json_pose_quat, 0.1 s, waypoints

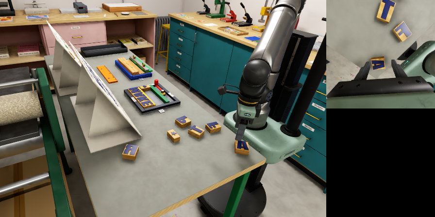R 330 160 74, 0 -1 -100, -70 -72 0, 62. Base. Camera 891 556 556, -44 -72 -54, -87 50 5
{"arm": {"position": [0.330, 0.160, 0.074], "rotation": [0.003, 0.926, -0.377, 0.004], "gripper": 0.062}, "base": [0.000, 0.000, 0.000]}

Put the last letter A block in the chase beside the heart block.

{"arm": {"position": [0.320, 0.185, 0.053], "rotation": [0.000, 0.932, -0.363, 0.002]}}
